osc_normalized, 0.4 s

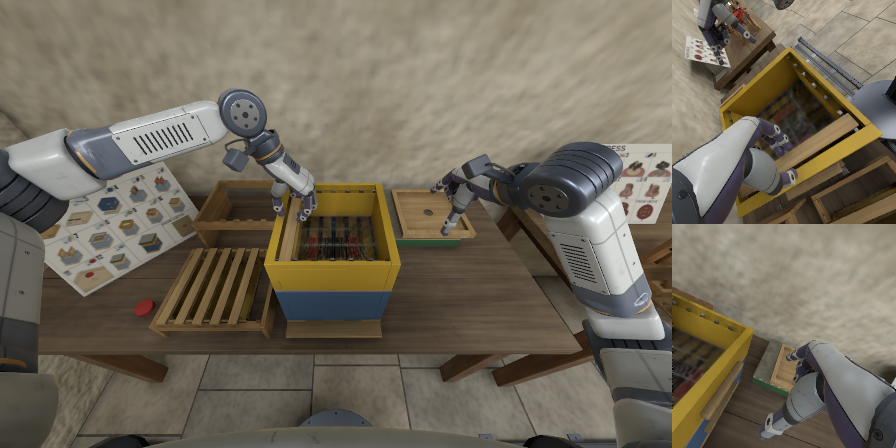R 498 -227 358, 16 25 -95, 99 -6 15, 71, tips 15 -12 123, 15 103 124, 6 43 74, -10 40 66, -22 39 60. L 507 104 333, 0 25 -97, 0 97 25, 27, tips 15 -26 125, 24 -68 126, 7 -68 125, -10 -41 64, -22 -39 58. Base. Head 0 46. Camera 131 0 686, 70 0 -72, 0 -100 0

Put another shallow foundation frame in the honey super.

[0.000, 0.000, 0.000, 0.000, 0.000, 0.000, -0.47, 0.000, 0.000, 0.000, 0.000, 0.000, 0.000, 0.000, 0.000, 0.000, 0.000, 0.000, 0.000, 0.000, 0.000, 0.000, -0.029, 0.124, 0.171, -0.102, 0.000, 0.001, 0.43, 0.000, 0.000, 0.000, 0.000, 0.000, 0.000, 0.000, 0.000, 0.000, 0.001, 0.000, 0.006, -0.001, 0.001, 0.008, 0.000, 0.000, 0.000, 0.000, 0.000]
